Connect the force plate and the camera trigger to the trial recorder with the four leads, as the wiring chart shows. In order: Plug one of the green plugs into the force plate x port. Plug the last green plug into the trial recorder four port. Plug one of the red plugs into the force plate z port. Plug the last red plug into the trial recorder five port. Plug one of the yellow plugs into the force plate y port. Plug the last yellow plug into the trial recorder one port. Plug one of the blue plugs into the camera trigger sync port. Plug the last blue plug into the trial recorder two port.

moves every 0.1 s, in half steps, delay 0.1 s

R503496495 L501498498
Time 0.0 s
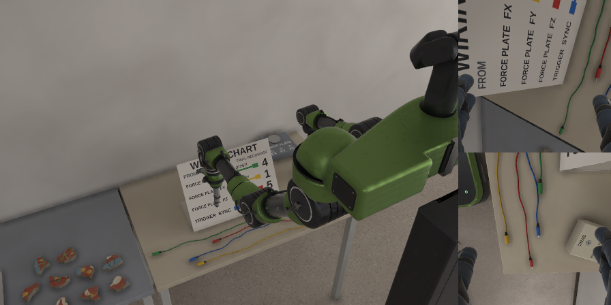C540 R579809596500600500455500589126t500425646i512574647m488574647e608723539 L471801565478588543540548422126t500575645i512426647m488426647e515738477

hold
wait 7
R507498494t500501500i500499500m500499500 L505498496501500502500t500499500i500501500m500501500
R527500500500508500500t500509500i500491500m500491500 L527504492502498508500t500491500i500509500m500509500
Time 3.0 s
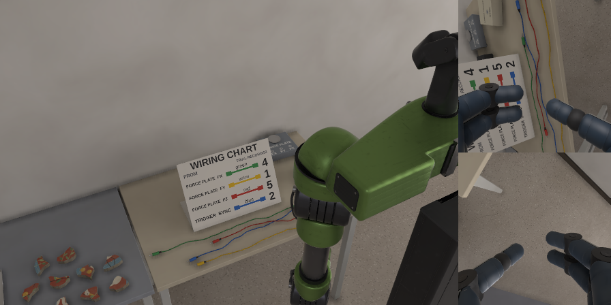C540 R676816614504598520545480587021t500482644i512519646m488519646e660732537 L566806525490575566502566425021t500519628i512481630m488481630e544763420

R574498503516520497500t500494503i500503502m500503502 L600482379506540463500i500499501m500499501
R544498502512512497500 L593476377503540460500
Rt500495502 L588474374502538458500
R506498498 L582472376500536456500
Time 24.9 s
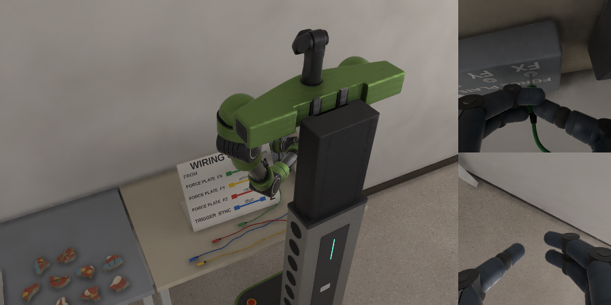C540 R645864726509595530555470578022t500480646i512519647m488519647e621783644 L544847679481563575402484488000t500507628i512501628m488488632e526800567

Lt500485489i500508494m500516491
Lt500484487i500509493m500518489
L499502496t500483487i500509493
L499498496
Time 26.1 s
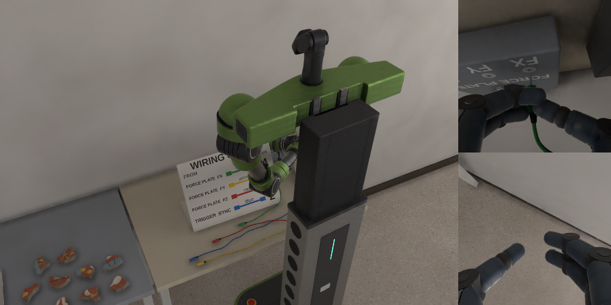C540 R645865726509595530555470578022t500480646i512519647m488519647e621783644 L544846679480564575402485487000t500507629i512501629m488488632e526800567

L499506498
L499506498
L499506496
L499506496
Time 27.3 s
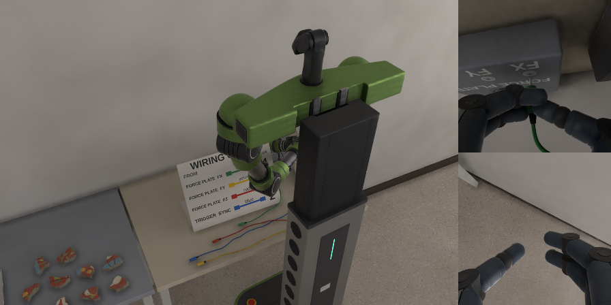C540 R645865726509595530555470578022t500480646i512519647m488519647e621783644 L544848679480564575402486486000t500507628i512503627m488487632e526800568

L497496497
L497492497
L499488498
L501488496t500486489i500506495m500517490
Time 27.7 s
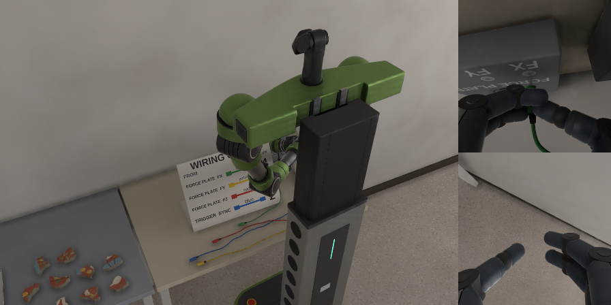C540 R645865726509595530555470578022t500480646i512519647m488519647e621783644 L543847679481564574402486486000t500507628i512504627m488487632e526800568

L500492494t500489493i500503498m500514493
L502496491499500502500t500492495i500501499m500511494
L500500492
L500502492
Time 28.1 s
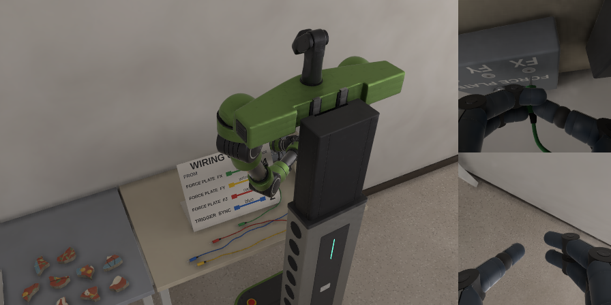C540 R645865726509595530555470578022t500480646i512519647m488519647e621783644 L544846678480564574402485486000t500507628i512502628m488488632e526800567

L500504494
L501506496
L499506498
L499506498
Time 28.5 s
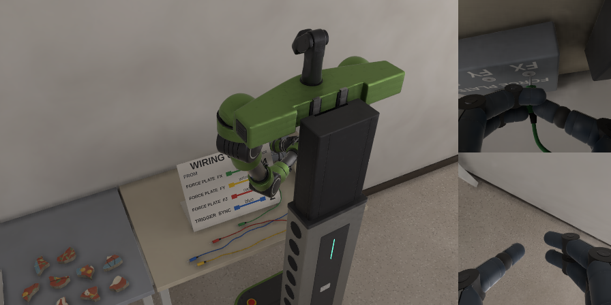C540 R645865726509595530555470578022t500480646i512519647m488519647e621783644 L544847678480564574402485486000t500507628i512502628m488488632e526800567

hold
L499504496
hold
hold
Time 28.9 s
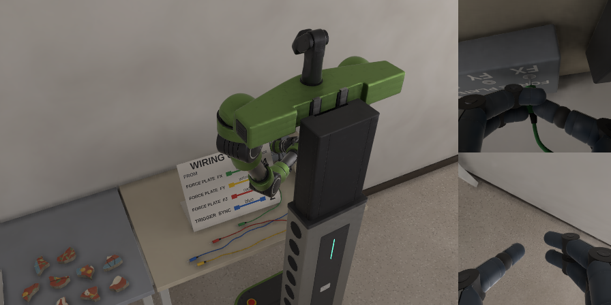C540 R645865726509595530555470578022t500480646i512519647m488519647e621783644 L544848678480564574402485486000t500507628i512502628m488488632e526800567

hold
hold
L499502498t500489493i500505497m500513493
L500504500t500487491i500506496m500515492
Lt500486489i500508494m500516490
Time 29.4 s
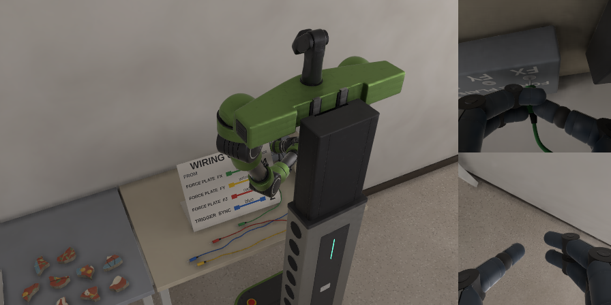C540 R645865726509595530555470578022t500480646i512519647m488519647e621783644 L544848678480564574402485486000t500507628i512502628m488488632e526800567

L500506500t500484488i500508494m500518490
L498506501t500483486i500509493m500519488
L498508501
hold
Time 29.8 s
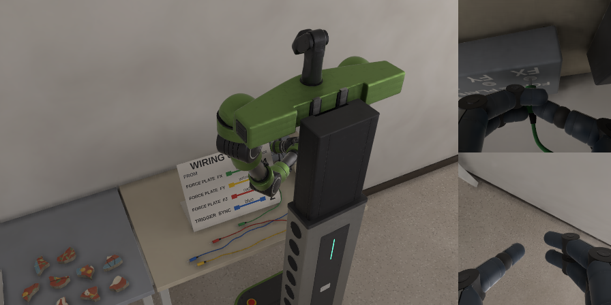C540 R645864726509595530555470578022t500480646i512519647m488519647e621783644 L544849678480564574402485486000t500507628i512504627m488487632e526800568

L499508498
L499506498
L499508498
L499512498
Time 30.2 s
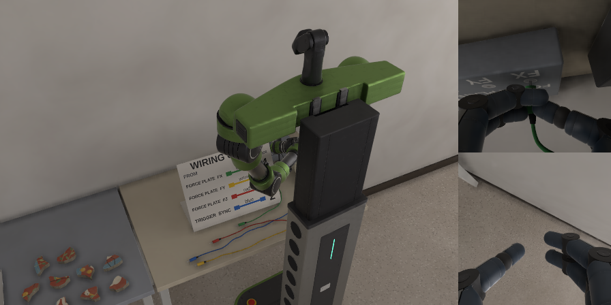C540 R645864726509595530555470578022t500480646i512519647m488519647e621783644 L544849678480564574402485486000t500506628i512504627m488487632e526800568

L499514498
L499516498
L499516496
L499516496
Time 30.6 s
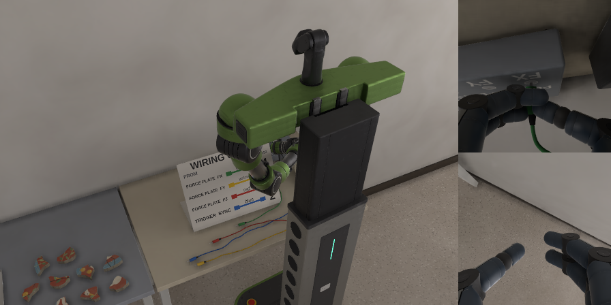C540 R645864726509595530555470578022t500480646i512519647m488519647e621783644 L544850679480564574402485486000t500506627i512504627m488487631e527799569

hold
hold
L499514496
hold
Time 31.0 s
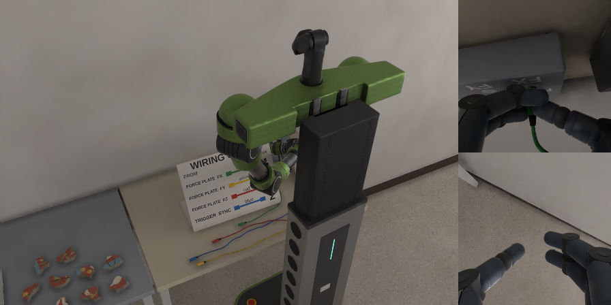C540 R645865726509595530555470578022t500480646i512519647m488519647e621783644 L544851679480564574402485486000t500506627i512504627m488488631e527799569

hold
Rt500499500
Rt500492502i500508502m500508502
Rt500474505i500526504m500526504
Rt500460503i500541502m500541502
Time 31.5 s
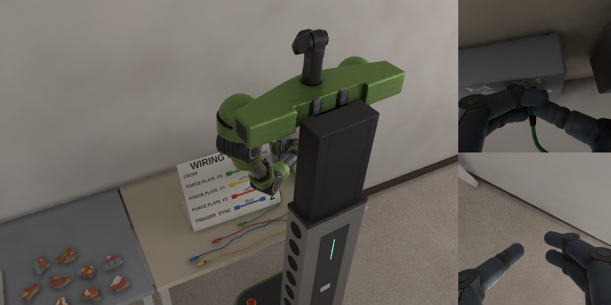C540 R645864726509595530555470578031t500475647i512523648m488523648e621783644 L544851679480564574402485486000t500506627i512504627m488488631e527799569

Rt500459498i500541498m500541498
Rt500469495i500531496m500531496
Ri500517496m500517496
hold
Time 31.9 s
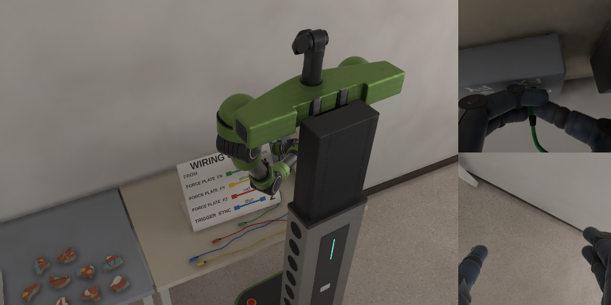C540 R645864726509595530555470578123t500429647i512569648m488569648e621783644 L544851679480564574402485486000t500506627i512504627m488488631e527799569

Ri500503499m500503499
Rt500504500i500497500m500497500 Lm500519489
Rt500512500i500488500m500488500 L499504496t500490492i500501498m500513493
L499502496t500503499i500487502m500502497
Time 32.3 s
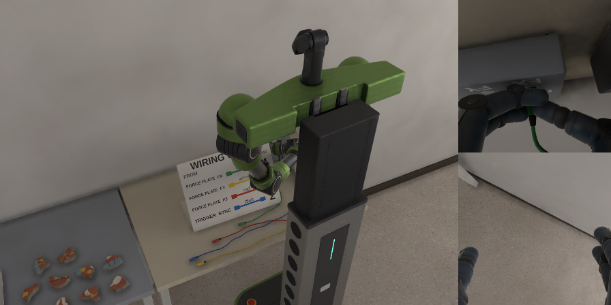C540 R645864726509595530555470578120t500431646i512568647m488568647e621783644 L544851679480564574402485486000t500507627i512504627m488488631e527799569

Rt500510499i500490499m500490499 L499500496t500512502i500481503m500494499
Rt500510499i500490499m500490499 L499496496t500514503i500484503m500492500
Rt500511500i500489500m500489500 L499490496t500513503i500486503m500492501
Rt500512500i500488500m500488500 L499488496t500505501i500489502m500497501
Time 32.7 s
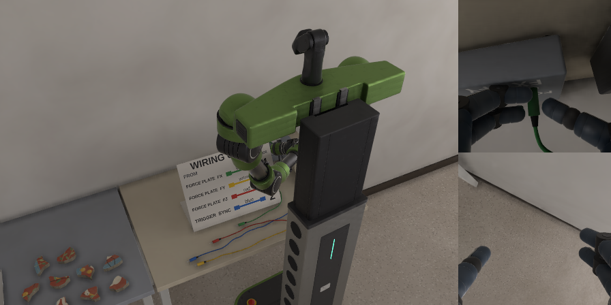C540 R645865726509595530555470578092t500445645i512554647m488554647e621783644 L544851678480564574402485486019t500520630i512486630m488481631e526799568

Rt500512497i500488497m500488497 L500486492i500494501
Rt500512493i500488493m500488493 L502486485t500499500i500498500
Rt500513486i500487486m500487486 L503480476i500501500
Rt500512487i500488487m500488487 L509472466
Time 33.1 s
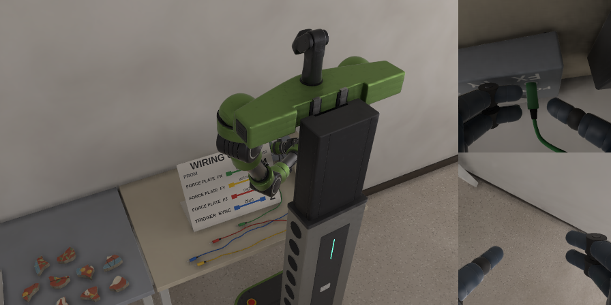C540 R645865726509595530555470578063t500459641i512539642m488539642e621783644 L544850677480564574402485486023t500521630i512480631m488481631e526800567

Rt500511491i500490491m500490491 L514458450500502500500
Rt500511497i500490497m500490497 L521444429498504501500
Rt500509499 L528428412492508500500
Ri500495500m500495500 L536416404484514501500t500499499
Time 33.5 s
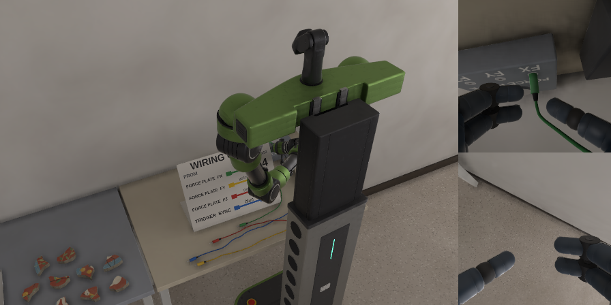C540 R645865726509595530555470578033t500475630i512524631m488524631e621783644 L547842668481565573402485489023t500520630i512481631m488481631e523804559

Rt500505500i500495500m500495500 L541412413474524503500
R496496499t500503498i500498499m500498499 L540412430464532506500
R480486504504508501500t500509495i500493497m500493497 L526410453459540508500
R457474510509518504500t500503499i500498499m500498499 L505406467453542512500t500501500
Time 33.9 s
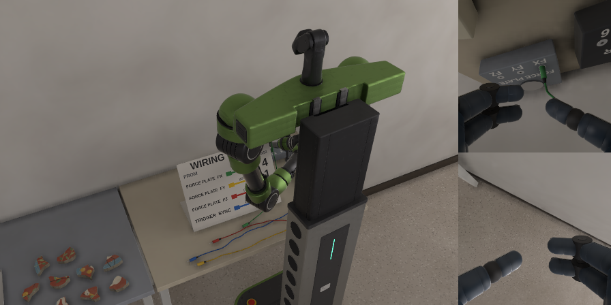C540 R644864726510595530555470578022t500481628i512520630m488520630e621783644 L554828656490577563402482506022t500519629i512481631m488481631e522806554

R424456510517528508500t500506497i500495498m500495498 L465398481453538512500
R397442505520534513500t500496503i500501502m500501502 L426396488456530513500t500501501
R379434494523534516500 L386404502464518511500
R370428482525530520500 L360420514474506510500
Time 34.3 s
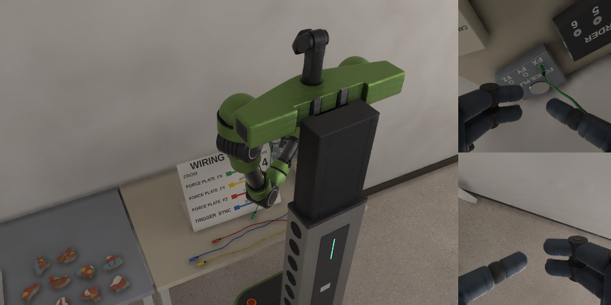C540 R633858728510593536567466567018t500483628i512518630m488518630e616790638 L548815653495588547406481527022t500520629i512481631m488481631e522805557

R366428469525524522500 L345442525481494508500
R367426458526520524500 L338458531488484508500
R368424447524514526500 L334470532492476507500
R368420441522508527500 L331478527495472506500
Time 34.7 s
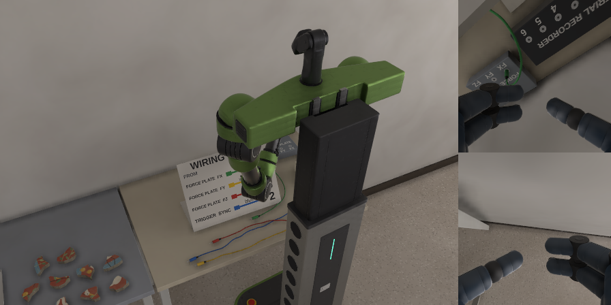C540 R610845723505587548580467551022t500480630i512519631m488519631e606802620 L521805658490593535405480525023t500521630i512481631m488481631e516803566

R367416437522502527500 L328484519497470505500
R368416435521498527500 L328490511497468505500
R370414432520492525500 L329494500497468505500
R370414432518488526500 L329498492497466505500
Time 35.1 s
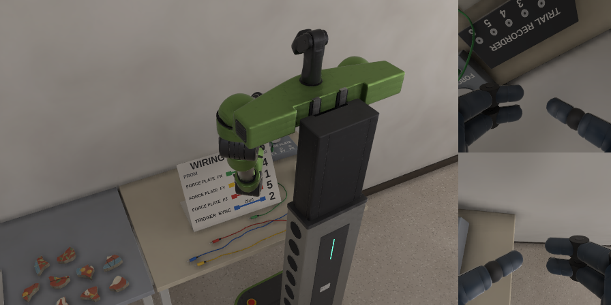C540 R592834715495582557584473547022t500480630i512519631m488519631e602807610 L497803660483593532403479512023t500521630i512481631m488481631e510802569

R371414430517482524500 L329500479497466505500
R371414430517480522500 L330502469497464503500
R372414427516476520500 L335504455497464503500
R372416427516472520500 L337504444497464503500
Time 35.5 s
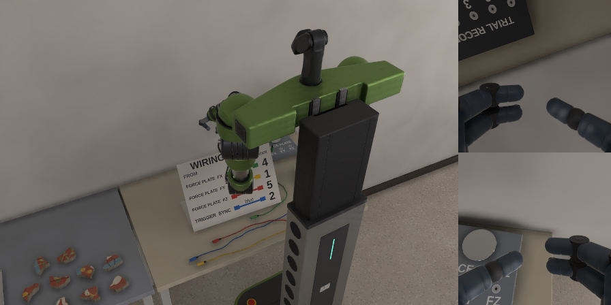C540 R571820704480575563583478552022t500480630i512519631m488519631e599810600 L470803657476594526403477494023t500521630i512481631m488481631e502802571

R372418425514468519500 L342506432495462504500
R373420423513466517500 L346508422495462504500
R374422418513464517500 L351512412495462504500
R375424416515462514500 L355512405495462504500
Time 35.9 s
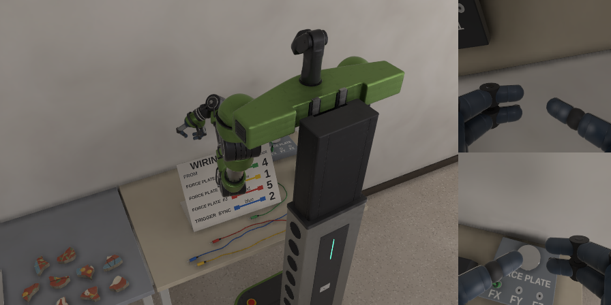C540 R550807692463567564575481563022t500480630i512519631m488519631e597810595 L445805647471594518406476475023t500520630i512481631m488481631e494802569

R378426413515458514500 L361514397494460502500
R379428408516456512500 L367514393496458501500
R382432403516456512500 L373516387496456501500
R383436399516456512500 L376516382498456501500
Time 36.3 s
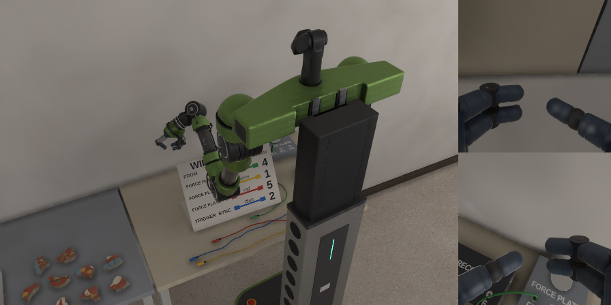C540 R530796678445559559561480577022t500480630i512519631m488519631e595811593 L422807631467594509414475456023t500520630i512481631m488481631e486803565

R387440393516454512500 L380518377499454502500
R390442388515452510500 L384520374499454502500
R395446383515452510500 L389522370501452502500
R399452377515452508500 L390522368501450504500
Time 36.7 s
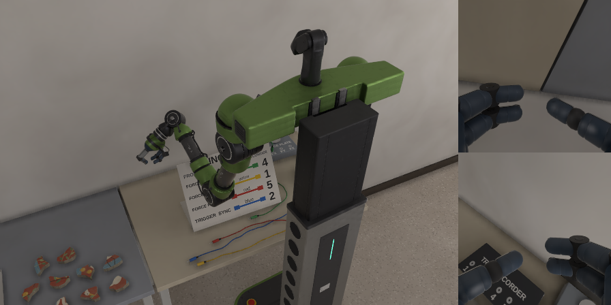C540 R512786661429551548542476587022t500480630i512519631m488519631e592810593 L403810611466594500427474436023t500520630i512481631m488481631e480804561

R404462372515454508500 L394522366503448503500
R409470366517454508500 L395522364506446505500
R417482360516454506500 L399524363506446507500
R424496354518454503500 L401524362509444508500
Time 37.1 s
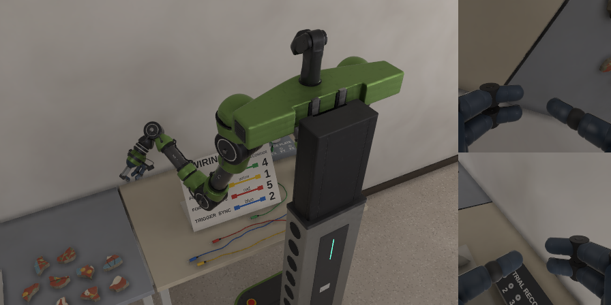C540 R496780641417544533521469593022t500480630i512519631m488519631e588810593 L386814590466594493449475418023t500521630i512481631m488481631e473803556

R437514350516456499500 L403524362509444510500
R449532348518458497500 L405524361510444512500
R468550347519462494500 L406526359510442514500
R485566348521464492500 L408526358511442516500
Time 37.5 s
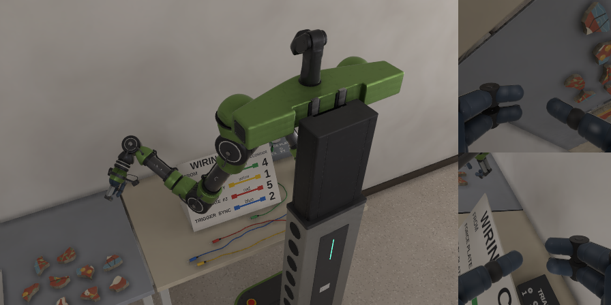C540 R485783614411542515496459591022t500480630i512519631m488519631e588811587 L368819565464592486481478404023t500521630i512481631m488481631e463801550

R503578353522464489500 L410528358511440517500
R517588359522466489500 L412528357511440522500
R530594368524466491500 L414528356511438524500
R540600374524466491500 L414528356512438526500
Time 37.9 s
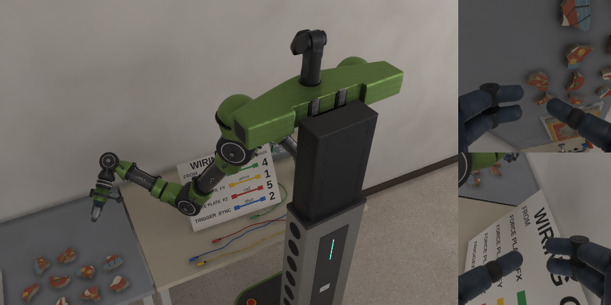C540 R485795593411545506480450584022t500480630i512519631m488519631e595811582 L356824545461590480511483402023t500521630i512481631m488481631e456798546

R550600379526464495500 L418526355512436528500
R557602383524462497500 L422528356513436530500
R563600390523462501500 L431524364512438532500
R566598397522462504500 L440522374511440530500
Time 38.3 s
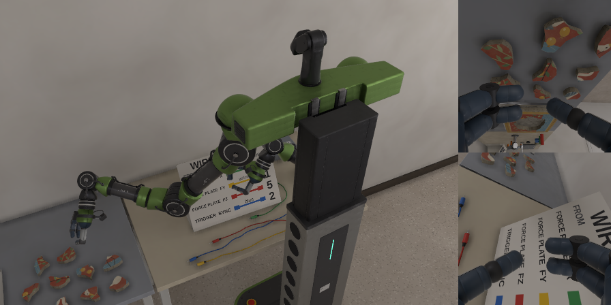C540 R493811574412548495463440571022t500480630i512519631m488519631e610811579 L342828522457586472546494411023t500521630i512481631m488481631e445792540

R565590408519462509500 L454516393508448529500
R562580419515466510500 L465512410507454525500
R554566434512470511500 L478508431506464519500
R544550450509478510500 L485504450504474513500
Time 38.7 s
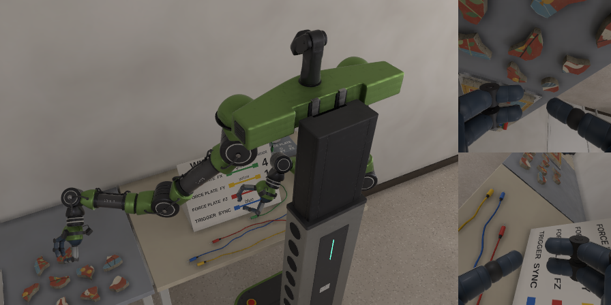C540 R502825559412545483454431556022t500480630i512519631m488519631e626808581 L334832505453580463569507428023t500521630i512481631m488481631e435785534

R528532469504486507500 L493502469502484508500
hold
R507506494501496502500
hold
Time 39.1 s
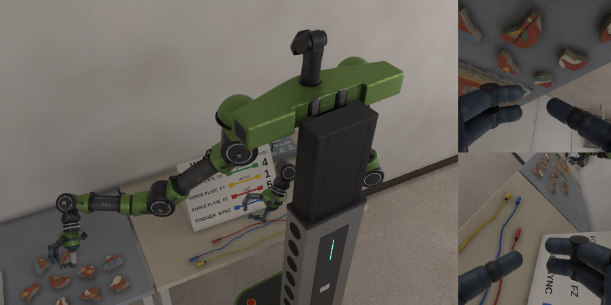C540 R506830554412542477452428550022t500480630i512519631m488519631e632805584 L333832500453579459575511435023t500521630i512481631m488481631e432781531

R502500499
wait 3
R504500501 L505496503
R505500503
hold
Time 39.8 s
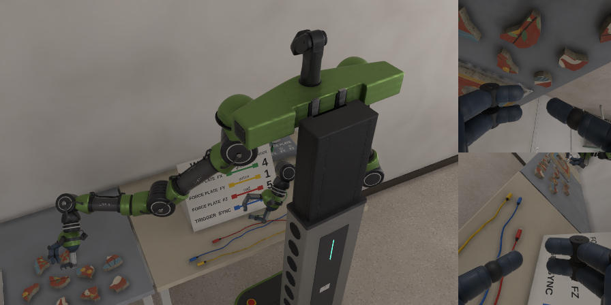C540 R506830554412542477452428550022t500480630i512519631m488519631e632805583 L333832500453579459575511435023t500521630i512481631m488481631e432781532

hold
hold
R502516508498502494500
R499534517494506487500
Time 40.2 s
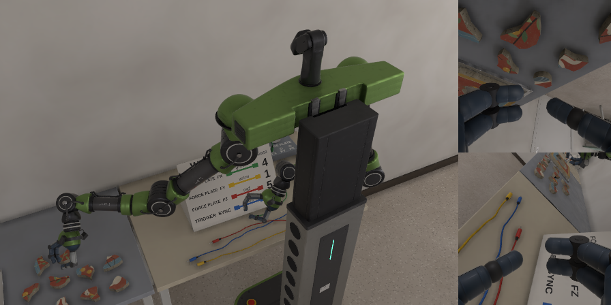C540 R507830555412542477452428550022t500480630i512519631m488519631e633805583 L333832500453579459575511435023t500521630i512481631m488481631e432781532

R496556530491510478500
R495570539488512472500
R497580547487514469500
R498582549486514467500
